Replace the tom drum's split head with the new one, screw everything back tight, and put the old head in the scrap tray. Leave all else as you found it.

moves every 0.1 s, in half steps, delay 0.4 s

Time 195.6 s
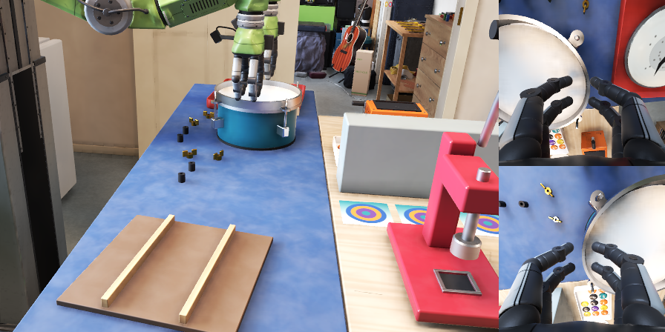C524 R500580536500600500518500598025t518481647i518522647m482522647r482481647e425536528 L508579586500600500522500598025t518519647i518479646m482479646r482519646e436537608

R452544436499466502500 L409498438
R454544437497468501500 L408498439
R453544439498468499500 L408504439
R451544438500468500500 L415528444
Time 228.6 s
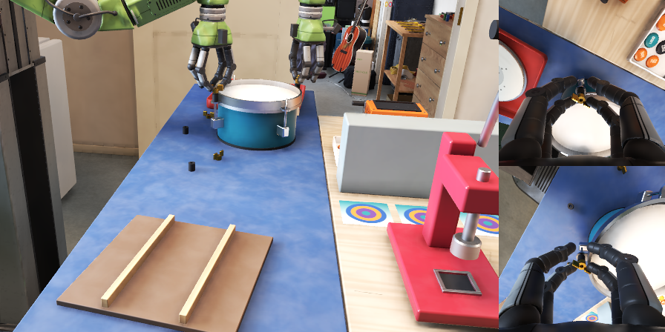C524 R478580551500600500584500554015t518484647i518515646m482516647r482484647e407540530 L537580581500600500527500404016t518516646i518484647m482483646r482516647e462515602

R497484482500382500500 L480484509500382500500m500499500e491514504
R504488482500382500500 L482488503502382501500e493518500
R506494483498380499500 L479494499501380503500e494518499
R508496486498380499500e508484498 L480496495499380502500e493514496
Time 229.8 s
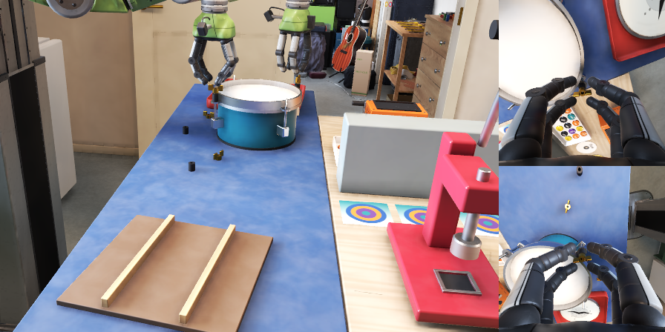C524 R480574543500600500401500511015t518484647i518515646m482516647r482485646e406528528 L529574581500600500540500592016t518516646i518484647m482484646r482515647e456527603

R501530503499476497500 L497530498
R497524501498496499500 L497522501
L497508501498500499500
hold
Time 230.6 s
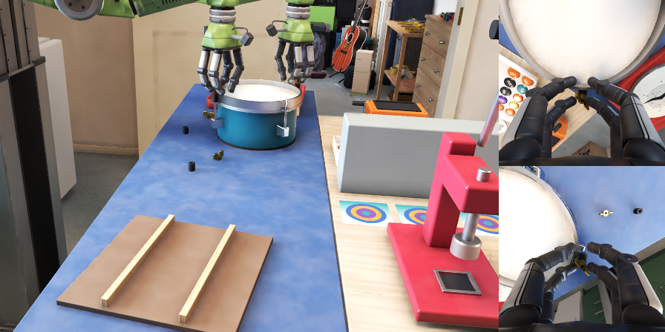C524 R484580544500600500436500423015t518484647i518515646m482516647r482485646e409530529 L529580577500600500446500584016t518516646i518484647m482484646r482515647e456527601

R485498493503594499500 L492496516500594500500
R479498492500616500500 L492498521500616500500
R479498496499620502500 L499498521501620498500r500499500
R480500502499620502500 L504498521500620500500
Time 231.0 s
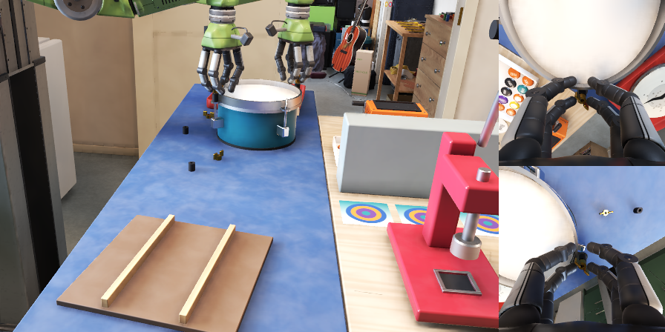C524 R484580544500600500434500425015t518484647i518515646m482516647r482485646e409530529 L529580577500600500448500585016t518516646i518484647m482484646r482516647e456528601

R481500505500618500500 L507498519500620500500
R482500510502620501500m500499499 L511498513500620500500m500501500r500498499
R483500513502620501500 L513498510500620500500
R486498515501618503500r500501500e501508503 L515498507501620498500
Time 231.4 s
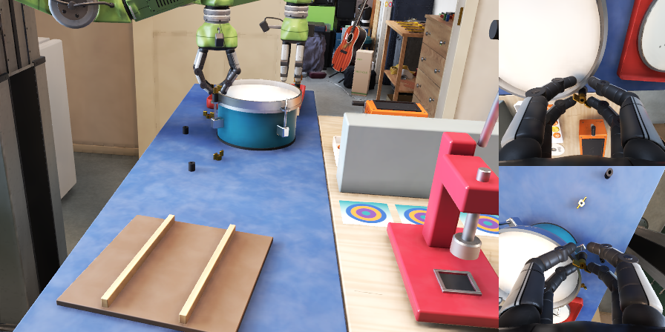C524 R481579542500600500400500494015t518484647i518515646m482516647r482484647e407534528 L528580581500600500523500597016t518516646i518484647m482484647r482517647e455528603

R492498516501618503500m500499500 L514498504501620498500m500502500
R494500517500620500500e504494505 L514498499500618500500r500498500e517486499
R497500517500620500500r500502500e502490504 L515498495498618499500
R501498517502620501500e509496505 L512498491498620499500
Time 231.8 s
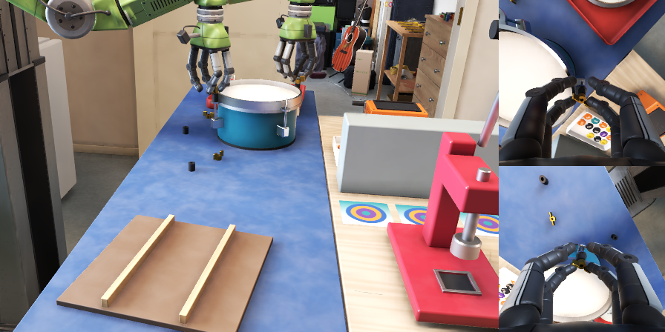C524 R477580544501600501433500574015t518484647i518515646m482516646r482484647e405540528 L531580584499600500591501543016t518516646i518484647m482483647r482516647e457525604

R506498518502620501500e515502507 L510498487500620500500m500502499
R508500514500620500500e518504509 L507498485500618500500
R508498510500602500500m500498500r500502499e517500506 L501498487498602499500
R499494502500520500500e503484499 L497492498499522497500e500506500
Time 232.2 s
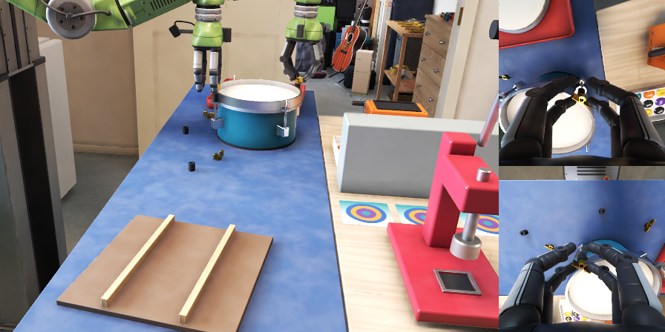C524 R476580548500600500515500599015t518484647i518515646m482516647r482484647e404539529 L535580584499600500590500457016t518516646i518484647m482484647r482516647e460521604

R488488493501432498500 L491486511501432498500r500498499
R485482486501390498500 L485482517500388500500
R488480486500380500500m500501500r500499500 L484478514500380500500m500499500r500501500
R493482484500380500500 L481482512500380500500
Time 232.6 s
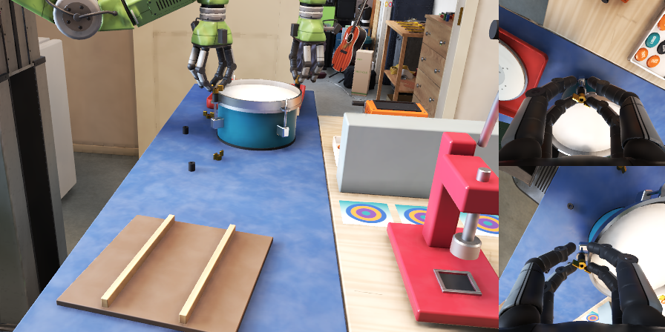C524 R479580551500600500584500554015t518484647i518515646m482516647r482484647e407540530 L537580581499600500527500404016t518516646i518484647m482484647r482516647e463515602

R497486482498380499500 L481484507500382500500
R501490482498382499500 L482490503500382500500
R505492484500382500500e507492497 L479494499502382501500e496508500
R508496486500382500500e513498498 L480496495501380503500e491512499
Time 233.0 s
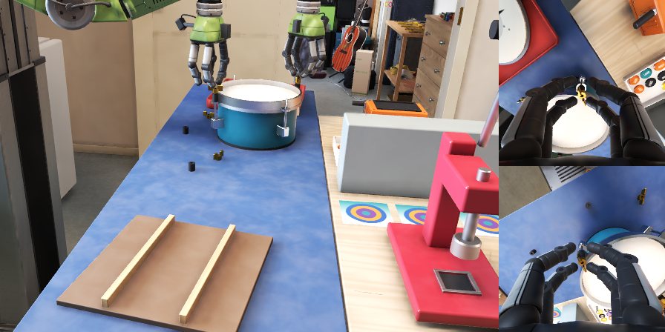C524 R476576548500600501533499595015t518484647i518515646m482515647r482485646e404534529 L535576583500600500581500441016t518516646i518484647m482485646r482514646e461520603

R512498488498380499500e514498499 L482498491500380500500e492514498
R512500491498380499500e513496501 L484500488500380500500e494512494
R515498495501380498500 L488498486500382500500e498506492
R515498498501380498500e518496501 L490498485499382502500e501500494
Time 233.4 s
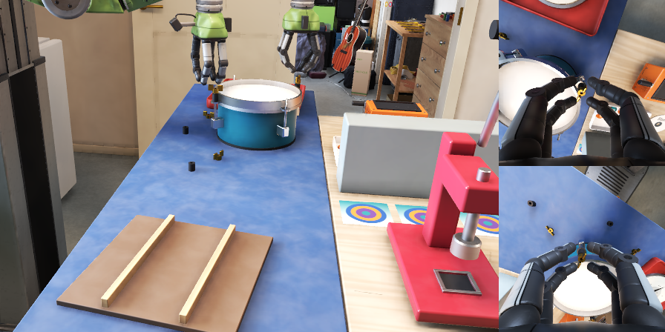C524 R477574545500600501447499585015t518484647i518515646m482516647r482484646e403529528 L532574584500600500597500526016t518516646i518484647m482484646r482515646e457524604

R515498502499382497500 L494498482499382502500
R515500507499382497500e518498504 L499500483500380500500e506492494
R511506509498388499500 L502506485500388500500
R508520507498430499500 L501520491500430500500
